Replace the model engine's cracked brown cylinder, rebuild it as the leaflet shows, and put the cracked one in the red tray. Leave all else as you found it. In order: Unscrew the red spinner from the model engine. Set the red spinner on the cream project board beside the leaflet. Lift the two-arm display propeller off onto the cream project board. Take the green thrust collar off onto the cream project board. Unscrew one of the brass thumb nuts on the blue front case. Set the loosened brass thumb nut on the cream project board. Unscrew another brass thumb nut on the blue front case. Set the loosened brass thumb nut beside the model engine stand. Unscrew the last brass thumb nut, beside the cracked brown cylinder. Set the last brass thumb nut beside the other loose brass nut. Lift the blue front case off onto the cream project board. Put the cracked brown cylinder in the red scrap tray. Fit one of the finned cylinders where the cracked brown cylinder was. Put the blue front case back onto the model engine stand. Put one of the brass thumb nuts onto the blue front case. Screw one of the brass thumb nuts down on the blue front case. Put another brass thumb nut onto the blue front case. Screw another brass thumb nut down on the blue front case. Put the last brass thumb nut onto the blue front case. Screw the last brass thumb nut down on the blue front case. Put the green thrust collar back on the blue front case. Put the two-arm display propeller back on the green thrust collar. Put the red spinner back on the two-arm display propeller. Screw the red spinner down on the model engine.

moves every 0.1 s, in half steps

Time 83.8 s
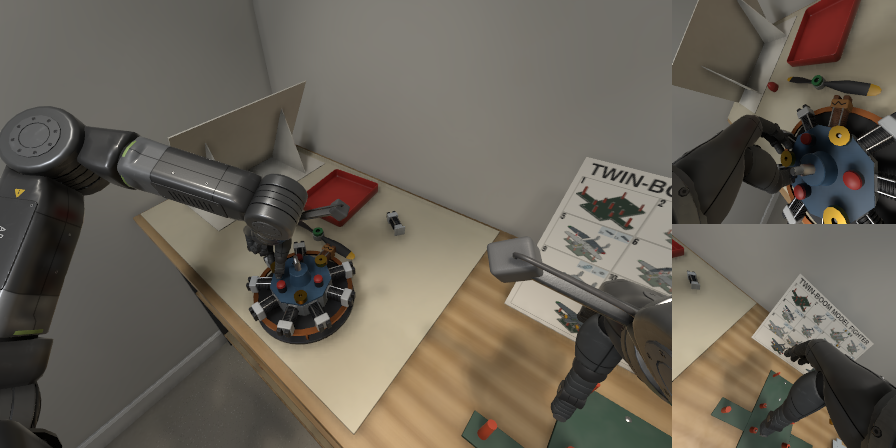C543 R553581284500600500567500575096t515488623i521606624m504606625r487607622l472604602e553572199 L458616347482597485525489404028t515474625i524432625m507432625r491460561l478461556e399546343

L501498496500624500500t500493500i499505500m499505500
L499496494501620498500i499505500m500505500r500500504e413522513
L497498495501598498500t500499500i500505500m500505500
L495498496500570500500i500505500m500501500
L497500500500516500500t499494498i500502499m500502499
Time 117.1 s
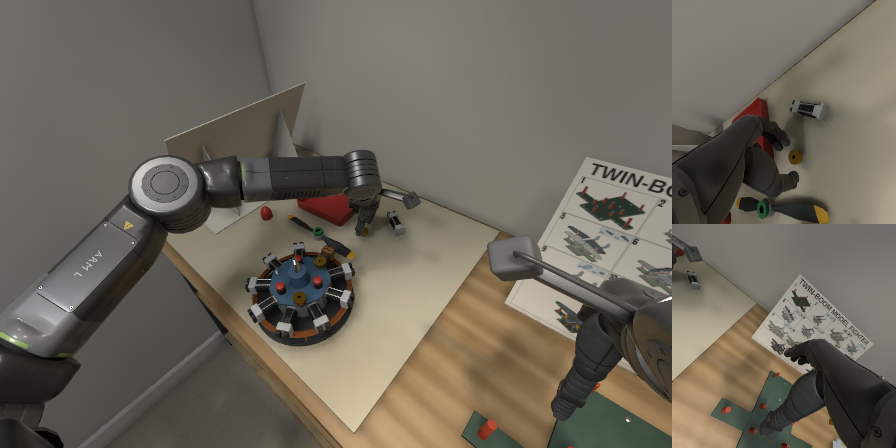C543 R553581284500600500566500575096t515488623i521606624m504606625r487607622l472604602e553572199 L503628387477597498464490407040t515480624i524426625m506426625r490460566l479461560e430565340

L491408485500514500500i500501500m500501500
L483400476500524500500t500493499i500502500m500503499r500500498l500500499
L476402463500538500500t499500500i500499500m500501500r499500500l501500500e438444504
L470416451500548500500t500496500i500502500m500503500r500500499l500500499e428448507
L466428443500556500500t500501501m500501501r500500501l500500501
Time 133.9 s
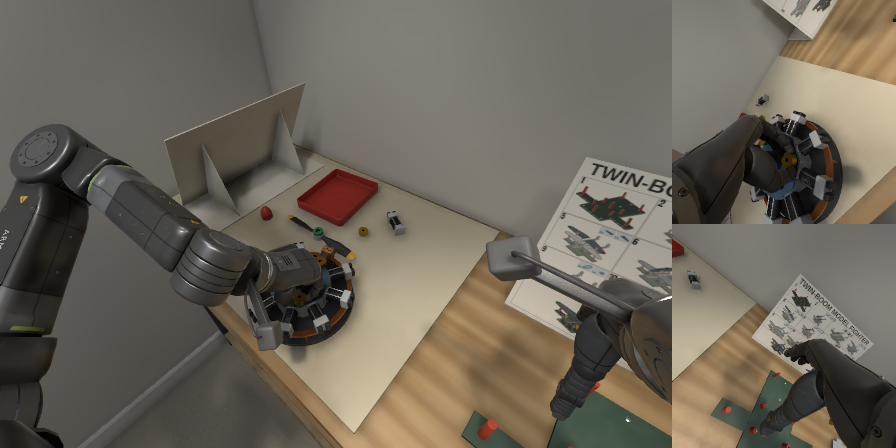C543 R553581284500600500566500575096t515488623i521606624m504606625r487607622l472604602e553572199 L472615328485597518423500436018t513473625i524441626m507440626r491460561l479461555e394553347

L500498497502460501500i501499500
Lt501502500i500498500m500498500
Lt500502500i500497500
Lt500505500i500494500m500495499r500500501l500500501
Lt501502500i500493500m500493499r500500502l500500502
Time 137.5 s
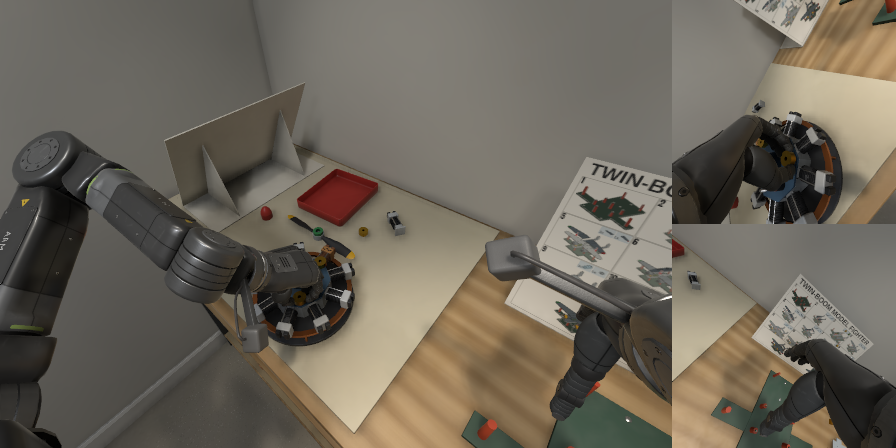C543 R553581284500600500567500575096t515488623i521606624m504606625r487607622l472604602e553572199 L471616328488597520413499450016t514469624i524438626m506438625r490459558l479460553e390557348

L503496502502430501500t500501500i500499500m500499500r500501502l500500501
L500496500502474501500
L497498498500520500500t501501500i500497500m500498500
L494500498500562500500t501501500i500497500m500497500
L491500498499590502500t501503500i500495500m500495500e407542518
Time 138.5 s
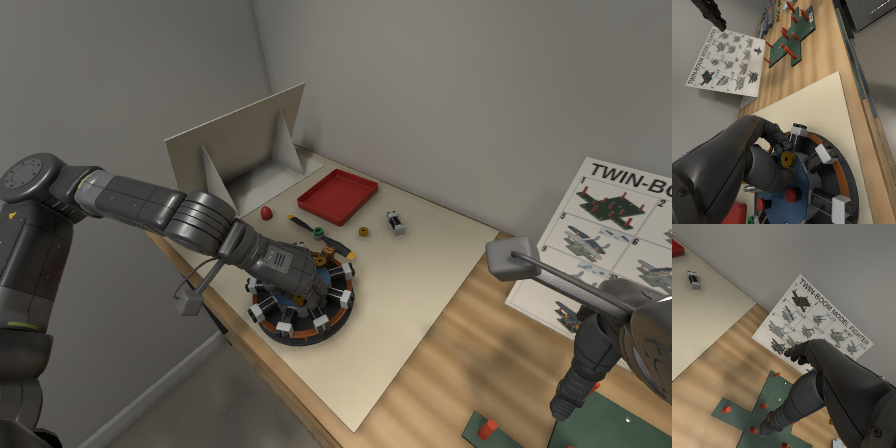C543 R553581284500600500567500575096t515488623i521606624m504606625r487607622l472604602e553572199 L471615328502597523404495529026t514473625i524433626m506433625r490460564l479461558e374566350

L497498500499590507500
L497498500501582506500t501499500i500506500m500505500
L497498500502566504500i500501499m500505500e522516507
L498500499500526503500i500501499m500505500
L497500498500484500500t500494499i500504499m500501499
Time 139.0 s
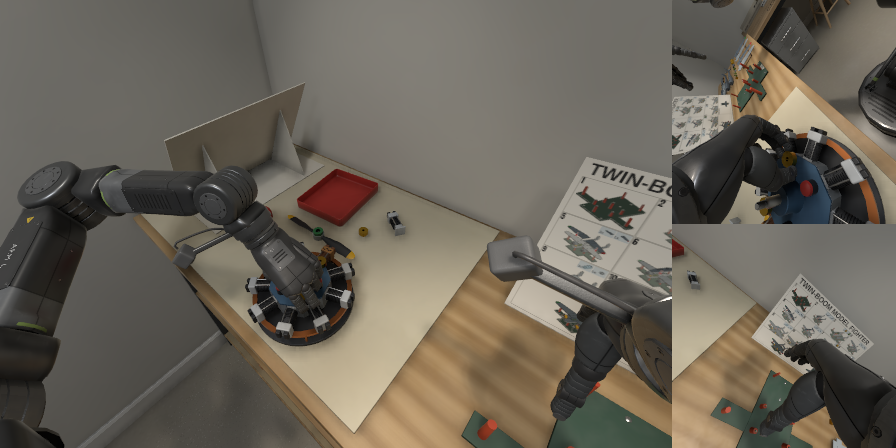C543 R553582284500600500567500575096t515488623i521606624m504606625r487607622l472604602e554572199 L472616328509597520429492570019t515472625i524437625m507440626r490460566l479461560e377571352

L497498498500446497500t500489497i499507499m500501498r500499498l500499498
L498498499499422494500t501488497r500500497l500500497e482474491
L500498497499412492500m499505498r500500497l501500497
L502498497502410491500t504488497i499507498m499506498r500500497l501500497
L502498497503410492500t504487497i499509498m499507498r500500497e529460495
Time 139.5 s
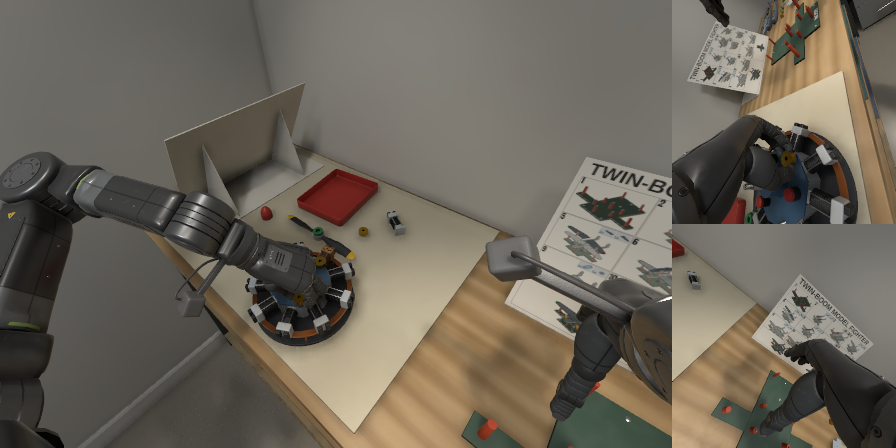C543 R552581284500600500567500575096t515488623i521606624m504606625r487607622l472604602e554572199 L471616328499597523401497510017t513470624i524438626m506439625r490460562l479461556e374565350

L502498497503406492500t504486496i499509497r500500497l500500498
L504498498504402495500t504485496r500500497l500500498e579448491
L504498498502398497500t504486496
L504498501503406500500t502493498i499504499m500503499r500500499
L503498500502426501500t501500500i500499500m500499500r500500502l500500501e585468480
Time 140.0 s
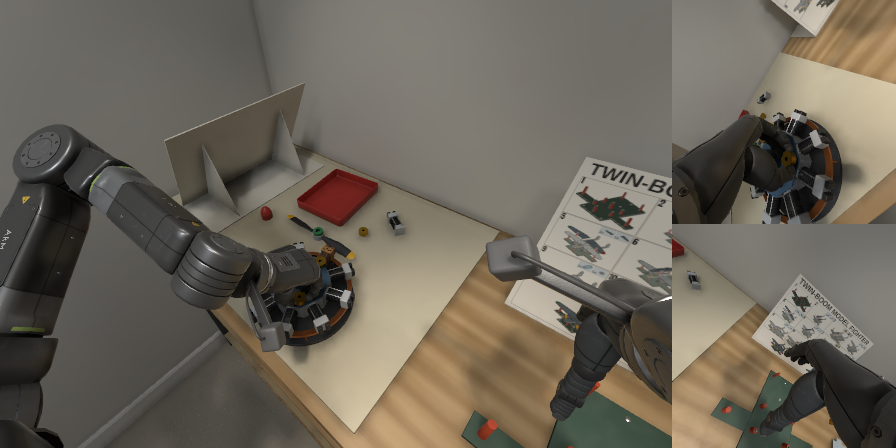C543 R553581284500600500566500575096t515488623i521606624m504606625r487607622l472604602e553572199 L472616328486597518421500439017t513470624i524438626m506439625r490460559l479461554e393554347

L501498498502466501500t501501500i500498500r500500502
L497498498502512501500t501501500i500497500m500498500
L494498498500556500500t501501500i500497500m500498500
L494498498500586500500t501502500i500496501m500496500e407538521
L493498499500598500500t501504500i500495500m500495500r500500502l500500502
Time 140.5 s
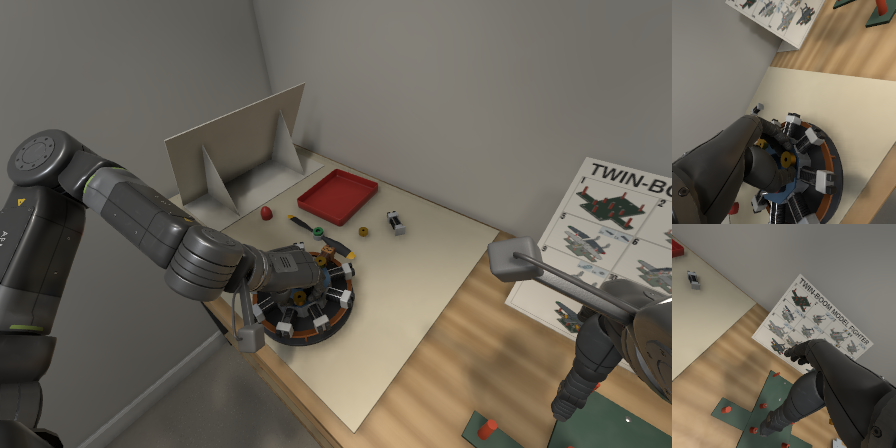C543 R553581284500600500567500575096t515488623i521606624m504606625r487607622l472604602e553572199 L472616328490597522408499462025t513473624i524433626m506434625r491460561l479461555e388556348

L494498498499600502500t501502500i500497500r500500503
L496498499496596505500t501501500r500499503
L497498500498592506500r500500502l500500502e455530502
L497498500498590506500t501494500i499507500m501505500r499500503l500500503
L497496500499590507500
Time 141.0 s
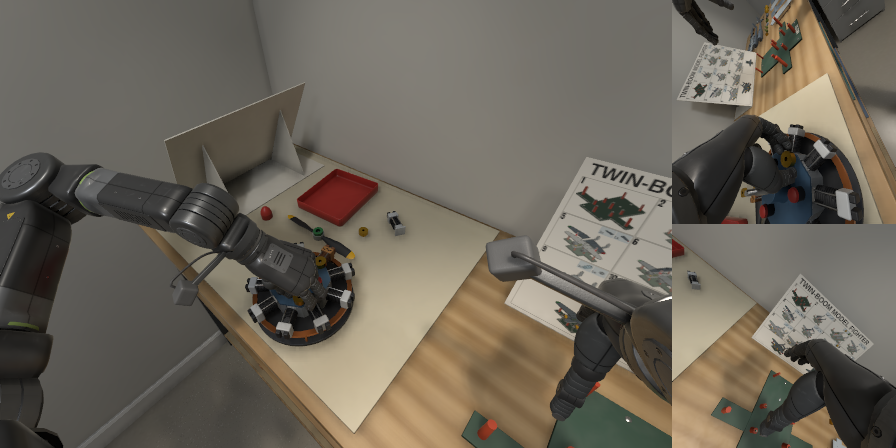C543 R553581284500600500567500575096t515488623i521606624m504606625r487607622l472604602e553572199 L471616328504597522409494541023t515472625i524435626m506434625r490460566l478461559e374565350

L497496500501584506500t501494500i500507500m500505500
L497498500502570504500t500500499i500507500m500505500
L498498499502546504500t499500500i500502500m500505500
L498498499503522502500t499496499i499504498m500501499
Lt500489498i499506498m500502499r500500498l501500499
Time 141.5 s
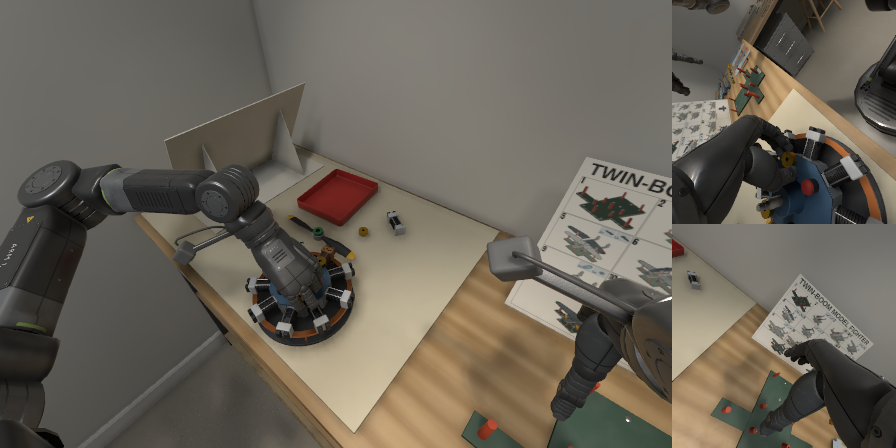C543 R553581284500600500567500575096t515488623i521606624m504606625r487607622l472604602e553572199 L472615328510597520434491575020t516473625i524438626m507439626r490460566l478461560e377570352

Lt500486497i499507498m499503498r500500497l501500497
hold
L498498499500496500500i499508498m500504498r500500497l501500497
L500498497498480499500r500500497
L500498497498460496500l500500498e485486493
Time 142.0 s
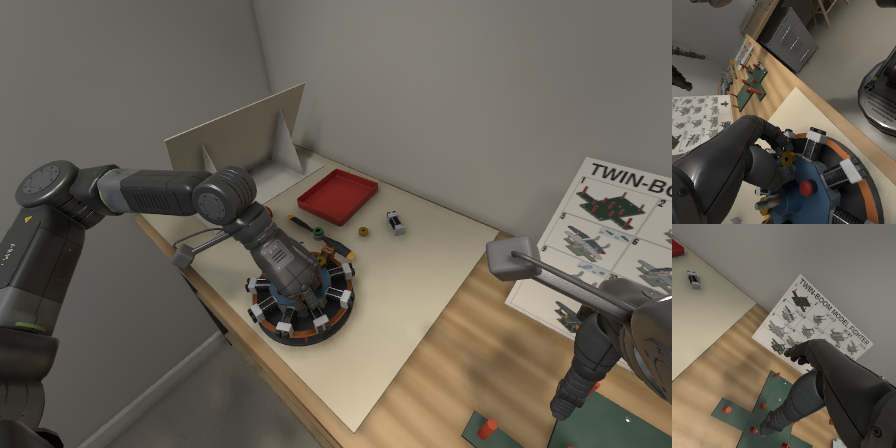C543 R553581284500600500566500575096t515488623i521606624m504606625r487607622l472604602e553572199 L471615328509597521428492569017t515471625i525439626m507438625r490460562l479461555e376570352

L500498500499436494500r500500497l500500498
L501498498499418494500
L501498498499410492500t503488497m499505498r500499497l500499498
L501498498499410492500
L503500500502406491500m499506498r500499498l500499498e542474498
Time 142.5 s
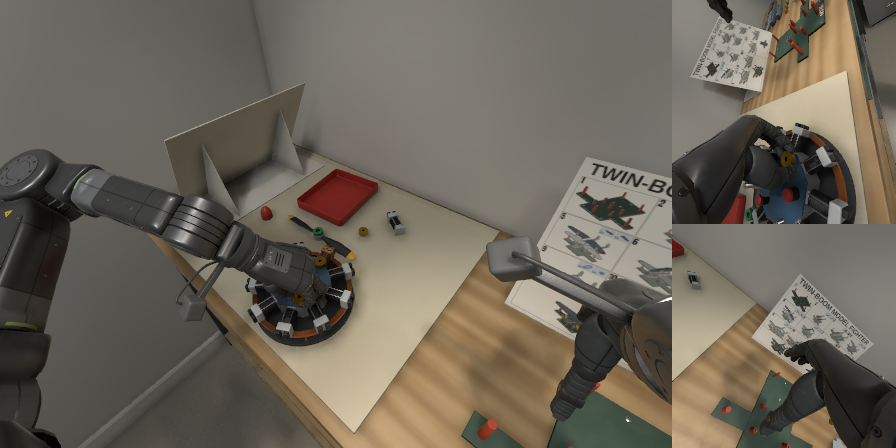C543 R553581284500600500567500575096t515488623i521606624m504606625r487607622l472604602e553572199 L471615328499597523400497505017t514470625i525439626m506437625r490460558l478460553e375564349

L503498500502402494500t504487496i498508497r500499498
L503498500502398497500l500499499
L503498502501398498500t503490497i498506498m500505498
L503498502501412498500t500497499i500502499m500502499r500500501
L502498501501438498500t499501500i500499500m500499500l500501501e568472482
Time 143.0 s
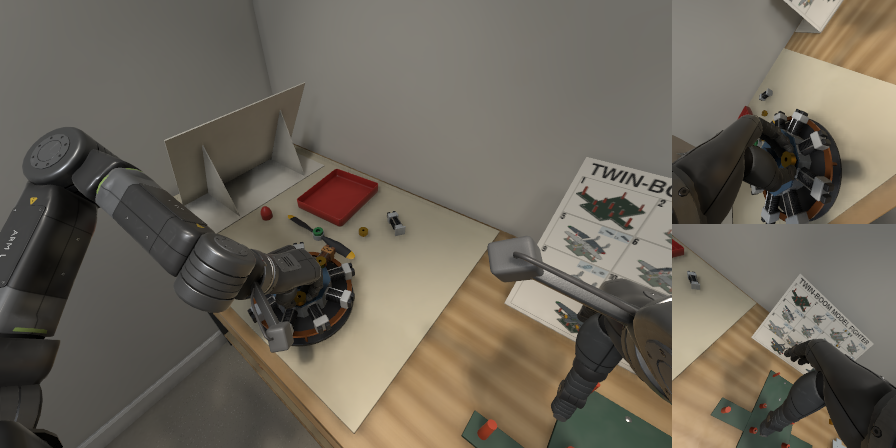C543 R553581284500600500567500575096t515488623i521606624m504606625r487607622l472604602e553572199 L472616328484597517428500431018t514471624i525439626m506437625r490459557l478459551e395555348

L498498499500484500500t500501500m500498500
L496498499500530500500t500501500i500497500m500498500
L494500498500570500500t501502500i500497500m500497500
L491498498500594500500t500505500i500493500m500495500r500501501l501500501
L491498498499604502500t500504500m500497500r500500503l501501504e396546512
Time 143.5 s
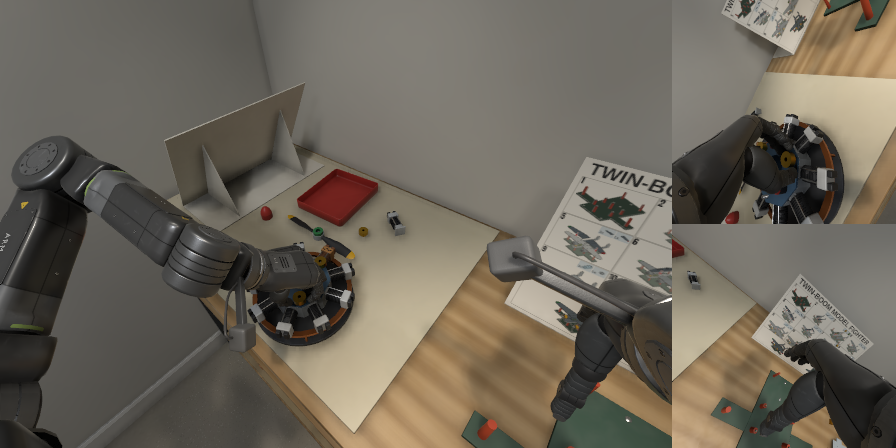C543 R553581284500600500566500575096t515488623i521606624m504606625r487607622l472604602e553572199 L472615328492597523405499468028t515476625i524433626m506432625r490460558l478460553e387559349

L493498499498602503500t500501500r500501504
L497498500496596505500t501499500i499499500l500500502
L498496499498592506500t501495500i499505500m500503500r500500505l500500504
L498496499499590507500t500493500i499507500m500505500
L497496500501588506500i500507500m500505500
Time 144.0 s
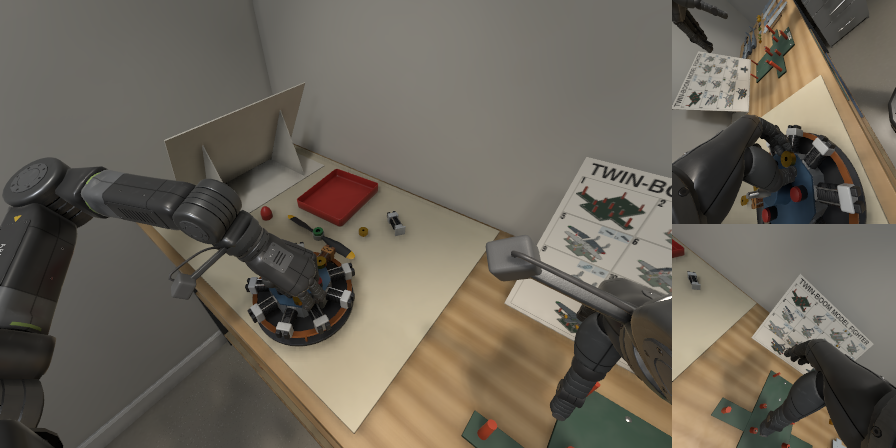C543 R553581284500600500567500575096t515488623i521606624m504606625r487607622l472604602e553572199 L471615328505597523413493548021t515472625i523436626m506436625r490460565l478461559e374568351

L497498500501576506500t500495500i500507500m500505500e517518508
L498498499502556504500t500500499i500502499m500505500
L498498499502514501500t500496499i499505498m500501499
L498500499500472497500t500490497i499506498m500502498r500500499l501500499
L498498499499438494500t500486497i499507498m500503498r500500497l501500497
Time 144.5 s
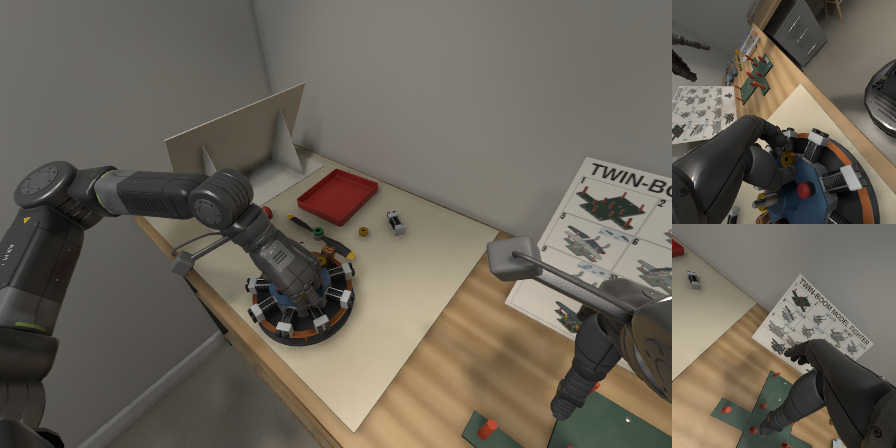C543 R553581284500600500566500575096t515488623i521606624m504606625r487607622l472604602e554572199 L471616328508597521425492566018t515471625i524438626m506438625r490460565l478461559e376570351

L498498499499420492500t501488497e483472489
L501498498499412492500m500505498r500500497l501500497
L501498498499410492500i498507498r500500497
L504498498501408493500t502488497i498508498l500500498
L503498500502404494500r500500497l500500498
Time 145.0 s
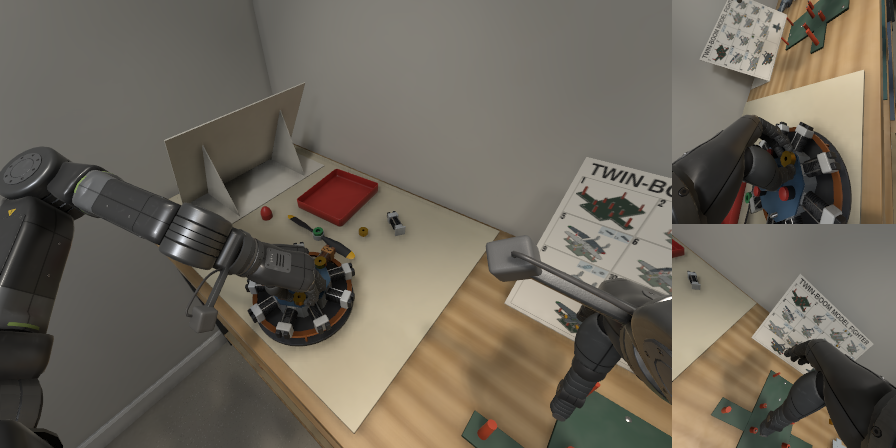C543 R553581284500600500567500575096t515488623i521606624m504606625r487607622l472604602e554572199 L471616328496597523401498489017t514470624i524438626m506438625r490460560l479460555e377563350

L503498500502400497500t503488497l500500498e588448488
L504498501501398498500t502490497i499507498
L503498502501412498500t501496499i500503499m500502499r500500501l500500501
L502496501501434498500t500501500i500499500m500499500
L498496499500480500500i500498500m500498500
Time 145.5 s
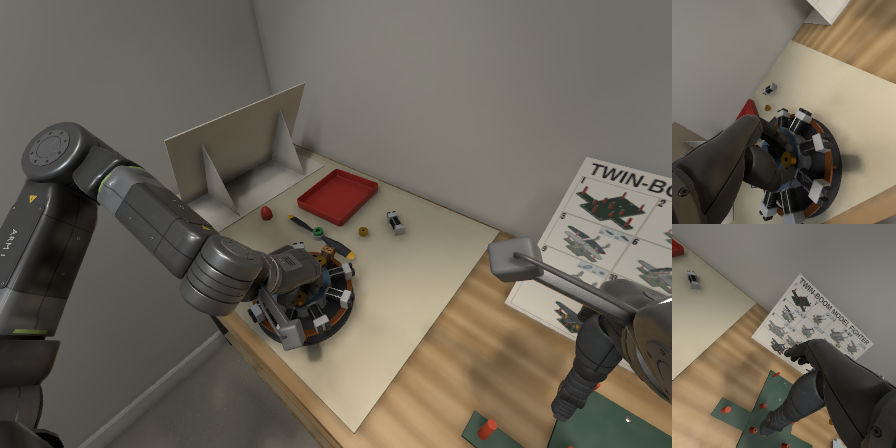C543 R553581284500600500567500575096t515488623i521606624m504606625r487607622l472604602e554572199 L472615328482597516432500427020t513472625i524438626m506437625r491460560l479460554e398553346

L497498498500526500500t501501500i499497500m500498500e478504503
L494500498500568500500t501501500i500497500m500497500
L492498497500592500500t501504500i500494500m500496500r500500501
L491498498499600502500r500500502l500500502e402548514
L493498499498598503500t501502500r500499503e418544507
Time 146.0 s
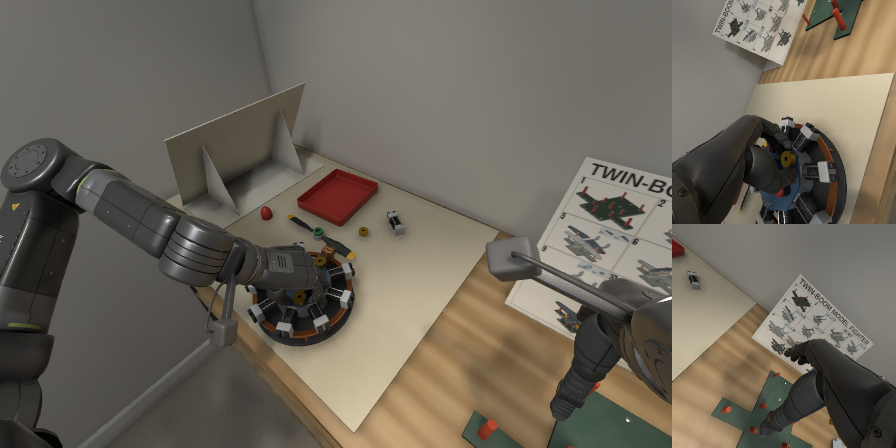C543 R552581284500600500566500575096t515488623i521606624m504606625r487607622l472604602e553572199 L471615328494597524401498483029t514476625i524431626m506432625r491460562l478460556e382559349

L496498499496594505500i500500499r499499503
L497500500496590505500t500496500i500504499m500501500r499500504l500501504
L499498502498590506500t500494500i500506500m500505500
L497498500499590507500t500494500
L497496498501580506500t500495500i499505500m500505500e515518510
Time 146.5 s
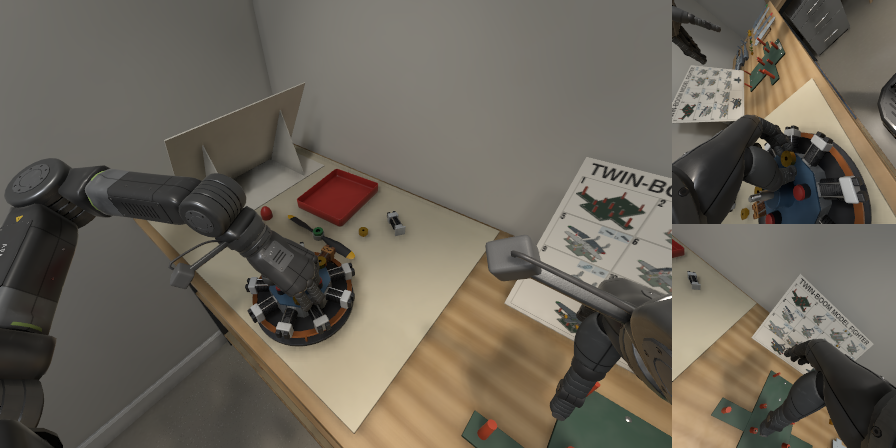C543 R553581284500600500567500575096t515488623i521606624m504606625r487607622l472604602e553572199 L471615328505597522415493552021t515472625i524436626m506436625r490460566l478461560e374569351

L498498499502564504500t500500499i499506500m500505500
L498498499502524501500i500502499m500502500
L498498499501480498500t500492498i499504498m500501499l501499499
L498498499499442494500t501485497i499505498m500502499r500500497l501499498
L498498499498422493500t501482496i499508498m500505498l501499497
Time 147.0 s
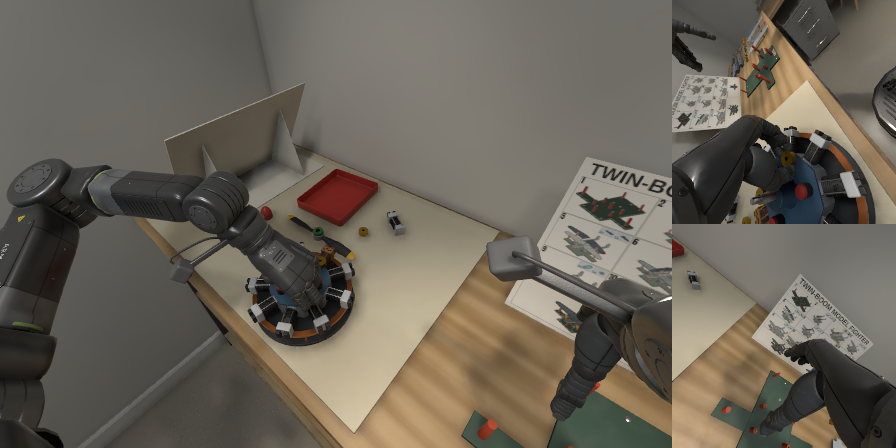C543 R553581284500600500566500575096t515488623i521606624m504606625r487607622l472604602e553572199 L471616328507597522419493558018t514470624i524437625m506438625r490460565l479461559e375569351

L500498497499414492500t503484496r500500497e494462488
L502498497501412493500i498509497m500506497r500500497l501500498
L502498497502408494500t504486496r500500497l501500498
L504498498502406494500l500500498
L504498498504402495500r500500497l500500498
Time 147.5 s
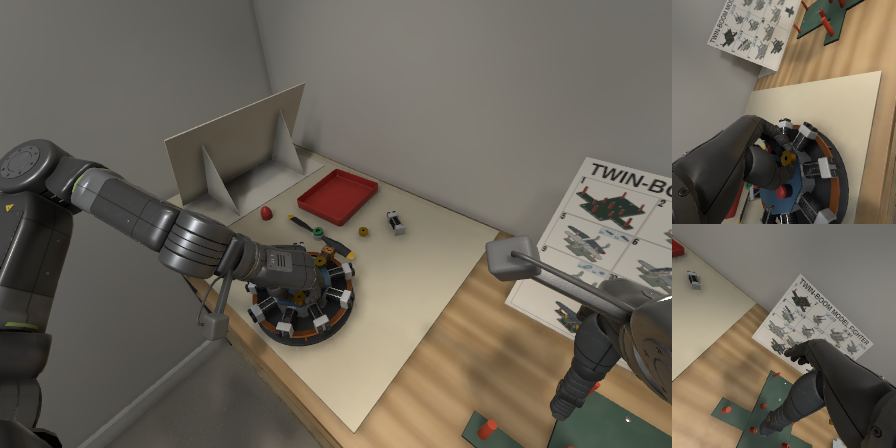C543 R553581284500600500567500575096t515488623i521606624m504606625r487607622l472604602e553572199 L471616328493597523403499476016t513469624i524437625m506438625r490460561l479460555e379559349

L504498498502398497500t504487496i499508498e603448482
L504496501501408498500t502494498i500503499m500502499r500500499
L503496500500426500500t501500500i500499500m500499500r500500502l500500501
L500498500502454501500t500501500i500498500r500500502
L500498500502480501500i500497500m500498500
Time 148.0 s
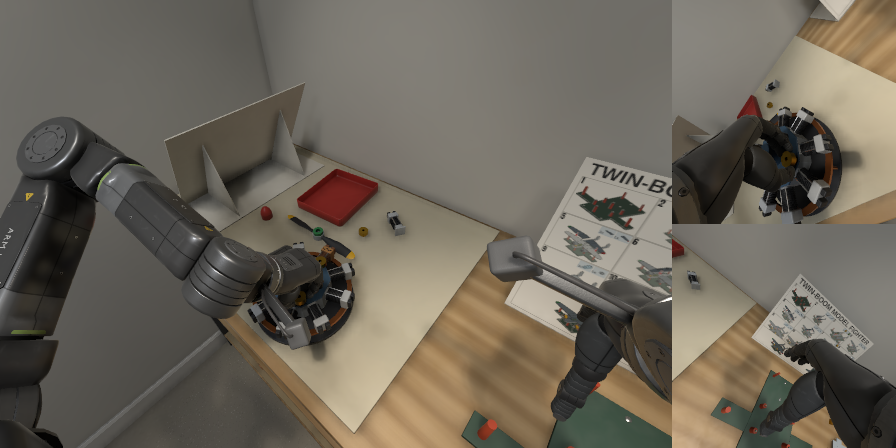C543 R553581284500600500566500575096t515488623i521606624m504606625r487607622l472604602e553572199 L472615328482597516435500424020t512472625i524436625m506437625r490460561l478460555e399551345

L498498499t501501500i500497500m500498500
Lt501503500i500496500m500496500
Lt502503500m500496500r500500502l501500502
Lt502502500l501501503
L498498499500506500500r500500502l501501504
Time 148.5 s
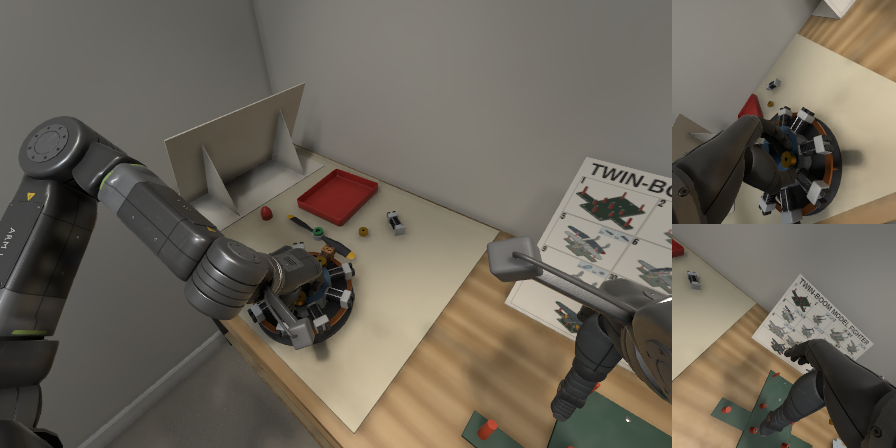C543 R553581284500600500567500575096t515488623i521606624m504606625r487607622l472604602e553572199 L472615328482597516435500424028t514475625i524432625m506432625r490460563l479461557e400550345

L497498498500524500500m500499500r500500502l500500502
L494500498498548499500r500500502l500500502e447516512
L493500499498578499500r500500502
L493498499499596502500
L493498499499600502500
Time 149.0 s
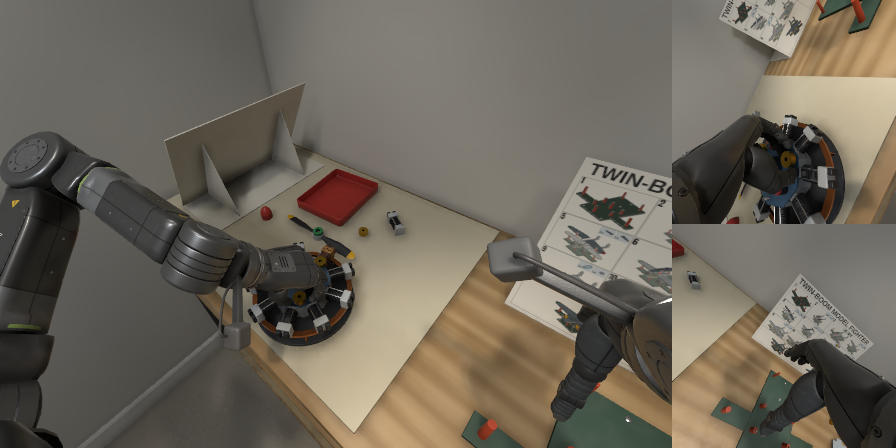C543 R553581284500600500566500575096t515488623i521606624m504606625r487607622l472604602e553572199 L472615328492597523404499472029t515475625i524432625m506432625r490460566l479461560e385557348

L494498498498596503500e425544507
L496498499496594505500
L497496500498590506500t500496500i500503500m500503500
L497498500499590507500t500494500i500505500m500505500
L497498500502588507500i500505500
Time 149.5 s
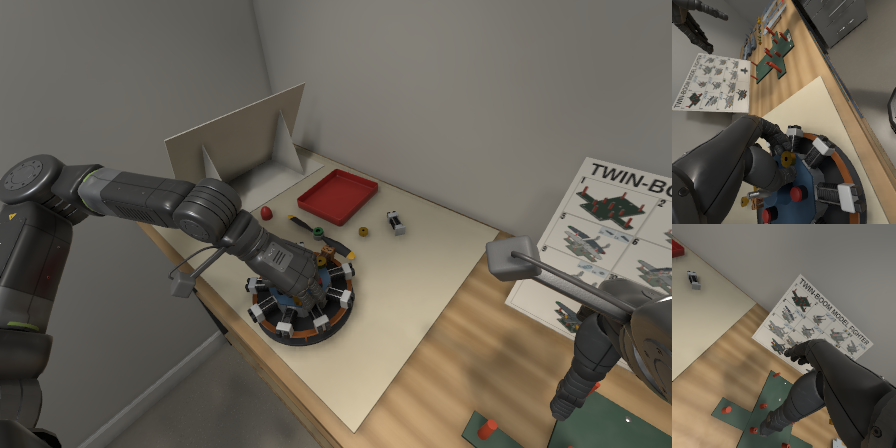C543 R553581284500600500567500575096t515488623i521606624m504606625r487607622l472604602e553572199 L471615328504597522409494542023t515472625i524434625m506434625r490460566l479461560e374566350

L497498500501576506500t500495500i500505500m500505500
L498498499502552504500t500500499i500505500m500505500e519510508
L500498497502510501500t500498499i499501500m500501500
L500498497500470497500t500492498i499503499m500501499l500500499
L498498499499436494500t501485496i499505498m500502498r500500497l501500497
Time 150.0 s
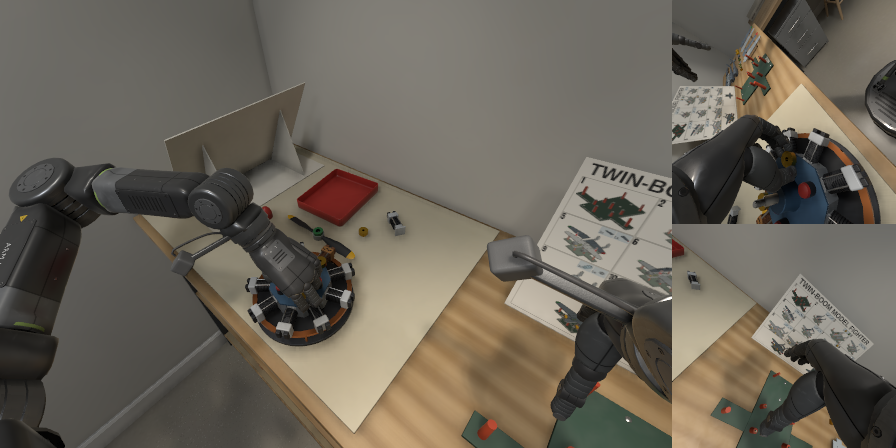C543 R553581284500600500566500575096t515488623i521606624m504606625r487607622l472604602e554572199 L471615328507597521421493561019t514471624i524438626m506438625r490460566l479461559e375569351

L498498499498420493500t501489498i499503499e487468487
L501498496499414492500t503489497i499505498m500504498r500500497l501499497
L502498497501412493500t503489497i499506498m500505498r500500497l501500497
L502498497503406492500l500500498e543478501
L502498497502402494500t503487497i499507498m499506498r500500497l500500498
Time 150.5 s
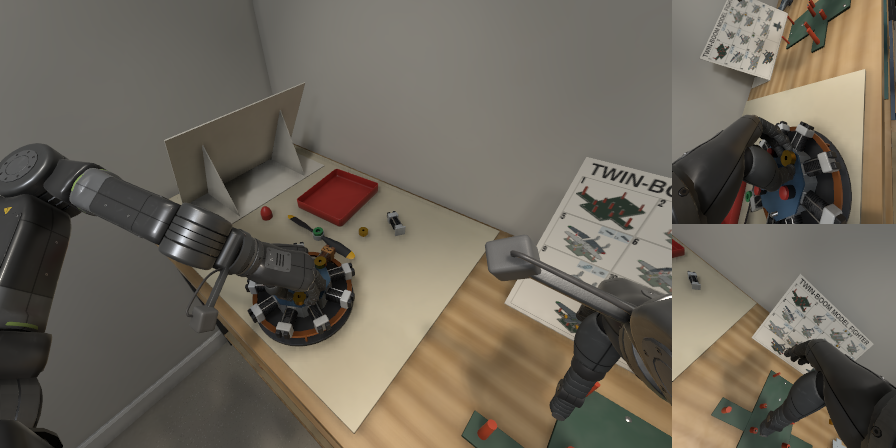C543 R553581284500600500566500575096t515488623i521606624m504606625r487607622l472604602e553572199 L471616328496597523401498488017t514470624i524437625m507438625r490460561l479461555e377561349

L504498498502398497500t504486497r500499497l500500498
L506498499503396500500t503489497i499506498m500505498r500500498
L506496499503412500500t501497499i500502499m501502499r500500501l500500501e597458480
L503498500503438500500t500501500i500499500m501499500
L500498500502484501500t501501500i500498500m500498500
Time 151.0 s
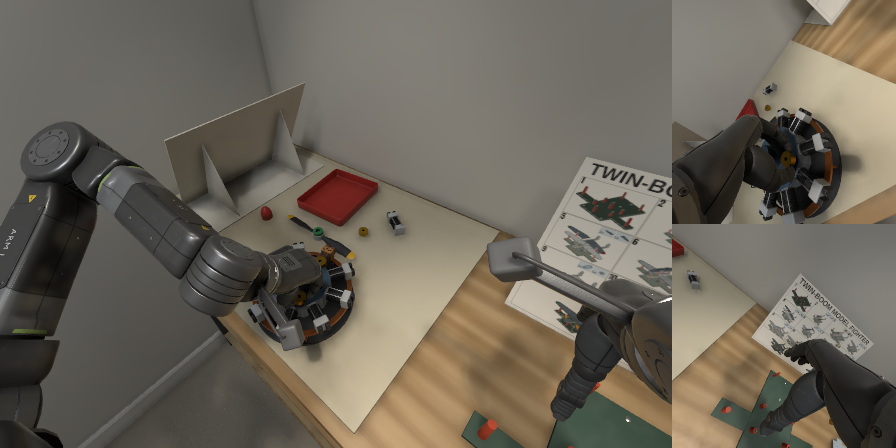C543 R553581284500600500567500575096t515488623i521606624m504606625r487607622l472604602e553572199 L472616328483597516432500427020t512472625i524437625m507437625r490460560l479461554e398553346

L497498498500528500500t502501500i500497501m500498500r500500501
L494498498500570500500t501501500i500496501m500497500
L491498498500594500500t501502499i500496500m500497500e402542517
L491498498499600502500e402544512
L493498499498598503500t501501500r500500502l500500502e419542505
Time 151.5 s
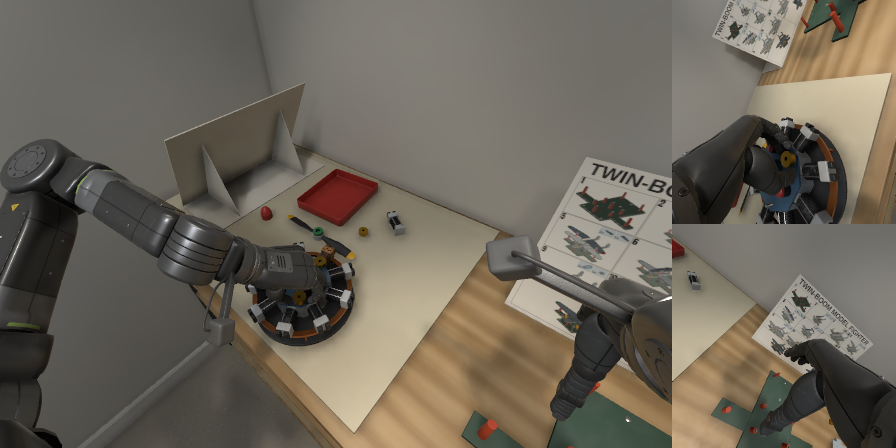C543 R552581284500600500566500575096t515488623i521606624m504606625r487607622l472604602e553572199 L471615328495597523401499485027t514475624i524432625m507433625r491460561l479461555e381560349

L496500499498592506500m500499500
L497498500498592506500t501498500i500502500m500502500r499499505l500500504
L497498500499590507500t501495500i500505500m500504500
L497498500499590507500m500504500
L497498500501578506500t500496500i500505500m500504500r500500501
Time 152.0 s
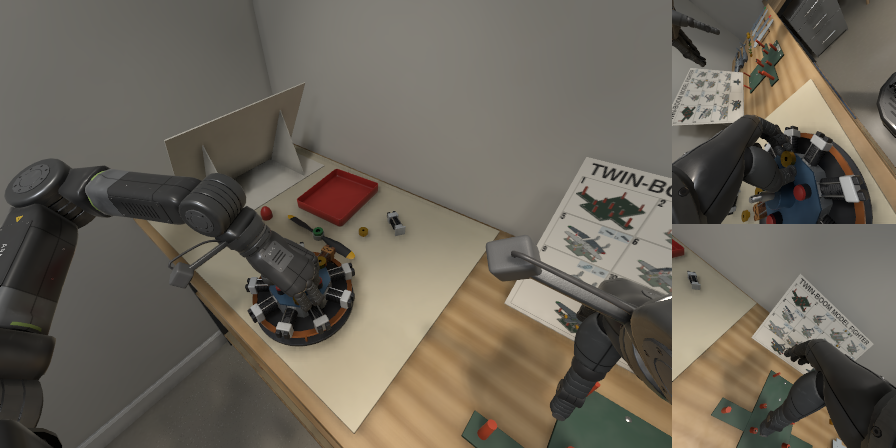C543 R553581284500600500567500575096t515488623i521606624m504606625r487607622l472604602e553572199 L471615328506597522416493553021t515471624i524436625m507436625r490460566l478461559e374569351

L498498499502560504500t500501500i500505500m500499500
L498498499502518501500i500503500
L498498499500476500500t500494499i499502499m500502499r500500499e491486498
L498498499498440496500t500488497i499503498m499506498r500500497l501500498
L501498498501420493500t500492498i499502499m499504499
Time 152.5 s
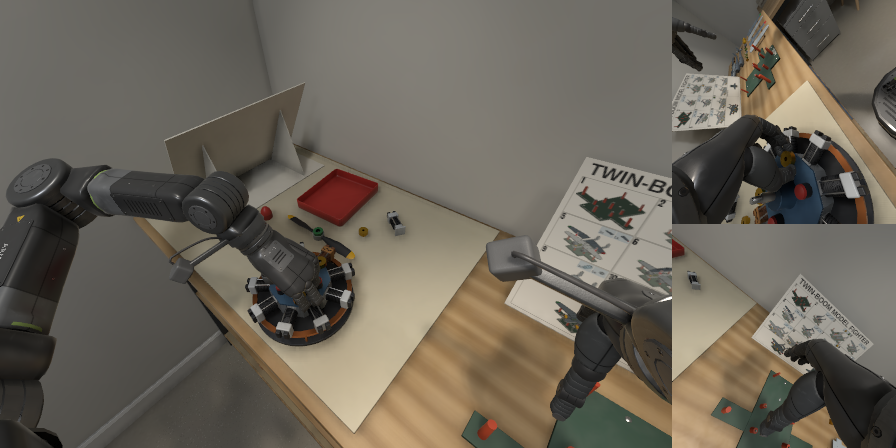C543 R553581284500600500566500575096t515488623i521606624m504606625r487607622l472604602e553572199 L471616328505597522414493551018t515470624i524438625m506437625r490460564l479461558e374569351

L501498498499412492500t501493498i499503499r500500497l501499497
L501498498500410490500t501492498i499504499m500505499r500500497e513462490
L503498500502408491500t501491498i499505499l501500498
L504498498502406494500r500500497l500500498
L504498501502400497500m500506498l500500498
